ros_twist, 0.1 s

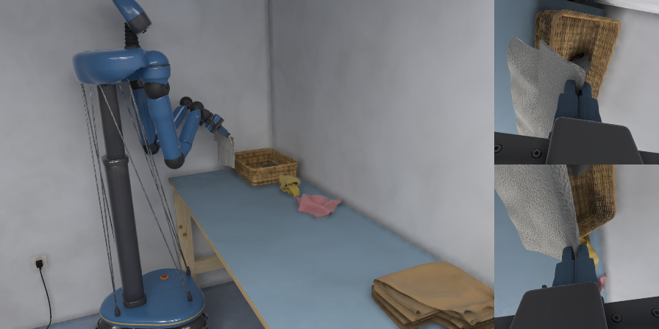R 479 -16 297, 70 -3 -71, 71 -4 70, 5. L 490 227 296, 69 -3 -72, 72 -4 69, 5. Base. Camera -343 -2194 788, 38 88 -28, 91 -41 -5

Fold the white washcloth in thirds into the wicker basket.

right_twist: {linear: {x: 0.094, y: -0.013, z: 0.072}, angular: {x: -0.03, y: -0.17, z: 0.00}}
right_gripper: {position: 0.000}
left_twist: {linear: {x: 0.094, y: -0.011, z: 0.070}, angular: {x: -0.02, y: -0.18, z: 0.00}}
left_gripper: {position: 0.007}
cmd_vel: {linear: {x: 0.000, y: 0.000}, angular: {z: 0.00}}
